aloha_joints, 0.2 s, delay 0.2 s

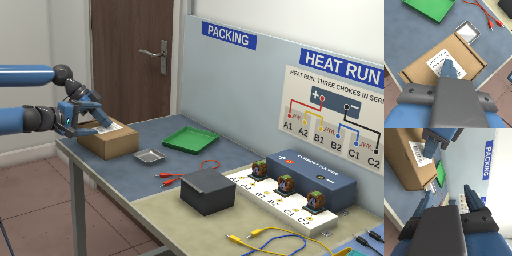R joints -32 -24 102 -90 -20 5, 453 -78 160, 96 18 -21, 20 4 98, 76. L joints -14 -1 89 23 -49 -34, 539 29 91, 54 -45 -71, -64 -77 0, 0. Torso joints 795. Base. Camera -52 -1445 719, 50 78 -37, 85 -52 5
[-0.252, -0.014, 1.557, 0.407, -0.853, -0.601, 0.00, -0.551, -0.426, 1.772, -1.579, -0.357, 0.086, 0.81, 0.795, 0.000, 0.000, 0.000]

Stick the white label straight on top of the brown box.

[-0.251, -0.013, 1.561, 0.406, -0.859, -0.599, 0.04, -0.553, -0.422, 1.767, -1.585, -0.361, 0.094, 1.00, 0.794, 0.000, 0.000, 0.000]
